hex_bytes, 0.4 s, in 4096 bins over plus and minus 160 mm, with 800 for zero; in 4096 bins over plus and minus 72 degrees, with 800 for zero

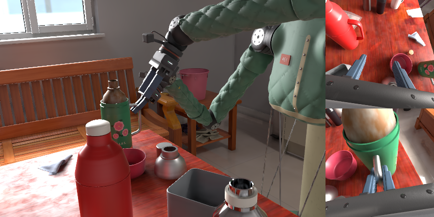R -138 406 1316, -70 62 -36, -46 0 89, 13. L -59 222 908, -57 81 -15, -24 0 97, 63. Base. Camera 573, -1 29 96, 100 4 0

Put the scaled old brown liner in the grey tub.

7FE806800800800800FFF8A8CF384D7857FA8A46E7800800800
